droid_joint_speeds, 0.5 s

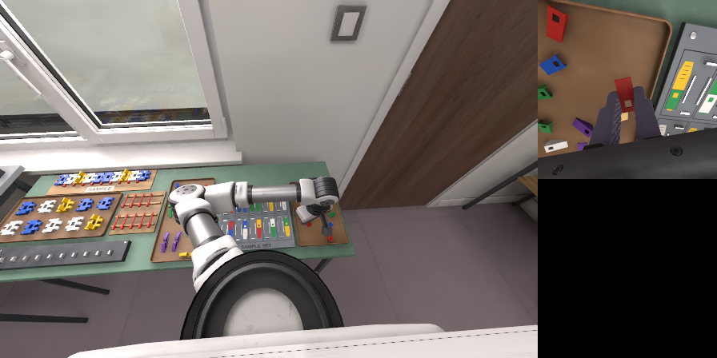R joints -40 68 105 131 121 97 64, 546 -167 62, 9 4 -100, -39 92 0, 16. Torso joints 636. Base. Camera 244 -5 720, 61 -4 -79, -6 -100 0

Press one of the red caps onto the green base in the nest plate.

[-0.38, 0.01, -0.11, -0.17, -0.17, 0.02, -1.37, 1.00, -0.001, 0.000, 0.000, 0.000]
